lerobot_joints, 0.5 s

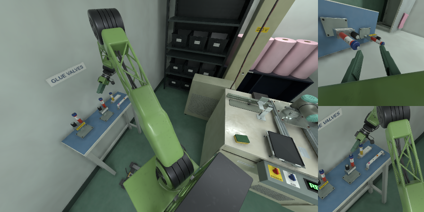R joints 7 47 93 46 72 -81, 866 68 295, -23 71 -66, -64 40 65, 46. Torso joints 816. Base. Camera 0 143 877, 52 -45 -73, -65 -76 0
{"j1.pos": 6.9, "j2.pos": 46.6, "j3.pos": 93.0, "j4.pos": 45.7, "j5.pos": 72.3, "j6.pos": -81.3, "grip.pos": 44, "t1.pos": 815.6, "forward.pos": 0.0, "left.pos": 0.0, "turn_left.pos": 0.0}

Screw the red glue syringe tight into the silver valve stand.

{"j1.pos": 2.0, "j2.pos": 44.5, "j3.pos": 92.9, "j4.pos": 28.8, "j5.pos": 60.1, "j6.pos": -109.2, "grip.pos": 44, "t1.pos": 815.6, "forward.pos": 0.0, "left.pos": 0.0, "turn_left.pos": 0.0}
